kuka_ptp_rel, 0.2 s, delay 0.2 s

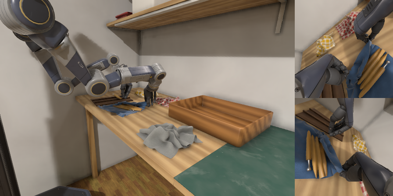R joints -20 47 33 51 14 -83 -77, 598 -42 785, 1 3 -100, 34 94 3, 0, tips 15 41 125, 21 51 126, 5 49 125, -13 46 122, -28 49 109. L joints -11 28 -6 87 -6 -94 22, 516 97 815, -24 -3 -97, -96 -11 24, 0, tips 14 -45 122, 23 -51 126, 3 -50 125, -12 -51 121, -27 -53 109. Torso joints 554. Base. Camera 74 -766 1070, 56 78 -27, 81 -58 1

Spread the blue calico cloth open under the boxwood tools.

L: PTP_REL {A1 -0.39, A2 1.67, A3 0.35, A4 -2.39, A5 0.23, A6 -1.39, A7 1.11}
L: GRIP(5.3)
L: SET_thumb({thumb_x -0.2, thumb_y 12.8, thumb_z 1.7})
L: SET_index({index_x 1.6, index_y -11.6, index_z 1.9})
L: SET_middle({middle_x -0.8, middle_y -10.6, middle_z 0.5})
L: SET_ring({ring_x 0.0, ring_y -8.0, ring_z 0.5})
L: SET_little({little_x -1.6, little_y -9.4, little_z 1.0})
